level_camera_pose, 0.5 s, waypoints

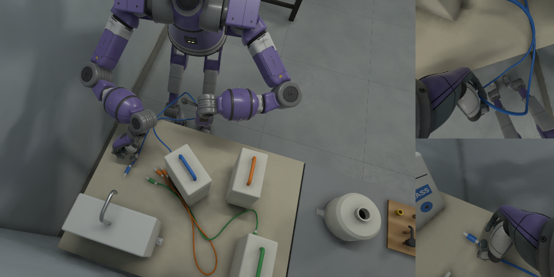R -259 1016 357, 10 91 -41, -96 19 19, 12, tips 17 28 106, 17 66 108, 6 44 74, -10 40 66. L 19 1006 589, -3 57 82, 3 -82 57, 0, tips 17 -41 107, 19 -50 108, 7 -45 63, -10 -43 55. Base. Camera 1840, 5 91 41, 100 -5 0
R435754339510591459404519519012t500500500i500500500m500500500r500500500 L505752397497557582503418557000t500500500i500500500m500500500r500500500 B500500500

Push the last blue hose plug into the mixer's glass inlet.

R436764335510591459404519519012 Lt502492495i502507495m500500501r500501501
